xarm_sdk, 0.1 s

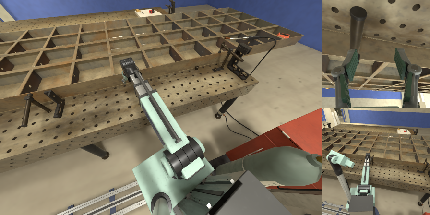R 716 -22 255, 49 -1 -87, -7 100 -5, 60. Base. Camera 16 129 823, 49 -32 -81, -55 -84 0
arm.set_servo_cartesian([715.7, -21.6, 255.5, -176.9, 29.1, -174.6])
arm.set_gripper_position(535)
base.move(0.0, 0.0, 0.0)

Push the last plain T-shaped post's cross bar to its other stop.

arm.set_servo_cartesian([715.5, -21.2, 255.6, -176.9, 29.1, -174.6])
base.move(-4.3, -19.2, 0.3)
